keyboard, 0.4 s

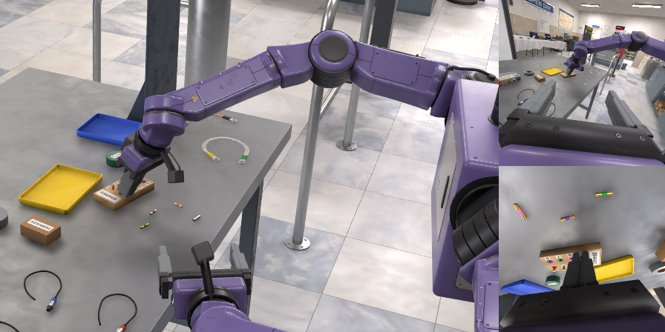R -172 856 1450, -35 91 23, -55 0 -83, 5. L -13 697 998, -18 7 98, 98 -1 18, 94. Camera 894, 4 48 88, 100 -9 0

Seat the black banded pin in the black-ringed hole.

R> f2 z2
